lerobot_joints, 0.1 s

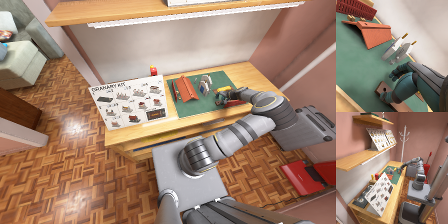R joints 86 52 38 93 9 24 -71, 408 -361 51, 0 0 -100, 100 -2 0, 41, tips 13 12 105, 18 66 105, 4 66 105. Torso joints 578. Base. Head -15 58. Camera 6 140 716, 51 -14 -85, -26 -97 0
{"j1.pos": 85.6, "j2.pos": 51.8, "j3.pos": 38.0, "j4.pos": 92.7, "j5.pos": 8.9, "j6.pos": 24.4, "j7.pos": -70.8, "grip.pos": 51, "thumb_x.pos": 12.7, "thumb_y.pos": 12.5, "thumb_z.pos": 104.7, "index_x.pos": 17.8, "index_y.pos": 66.3, "index_z.pos": 105.3, "middle_x.pos": 3.5, "middle_y.pos": 66.1, "middle_z.pos": 105.1, "t1.pos": 577.7, "forward.pos": 0.0, "left.pos": 0.0, "turn_left.pos": 0.0, "pan.pos": -15.0, "tilt.pos": 57.9}

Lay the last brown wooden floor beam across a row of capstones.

{"j1.pos": 85.6, "j2.pos": 53.0, "j3.pos": 37.8, "j4.pos": 92.5, "j5.pos": 8.7, "j6.pos": 23.6, "j7.pos": -71.4, "grip.pos": 51, "thumb_x.pos": 12.9, "thumb_y.pos": 13.0, "thumb_z.pos": 104.7, "index_x.pos": 17.8, "index_y.pos": 66.2, "index_z.pos": 105.3, "middle_x.pos": 3.8, "middle_y.pos": 66.6, "middle_z.pos": 105.1, "t1.pos": 577.6, "forward.pos": 0.1, "left.pos": -0.2, "turn_left.pos": 0.0, "pan.pos": -15.0, "tilt.pos": 57.9}
